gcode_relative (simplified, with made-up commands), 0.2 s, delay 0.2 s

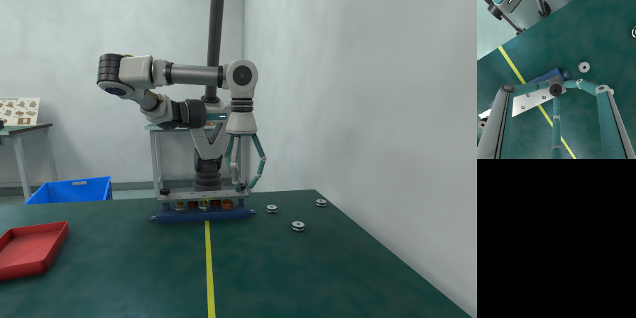R 661 -82 87, -1 0 -100, 95 32 0, 35, tips 0 -24 199, 21 12 199, -21 12 199. Base. Camera 1295 -349 329, -90 37 -24, 38 93 0

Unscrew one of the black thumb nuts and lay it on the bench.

G91 G1 X0.6 Y0.1 Z-0.4 A0.0 B0.1 C-25.7 S34.7
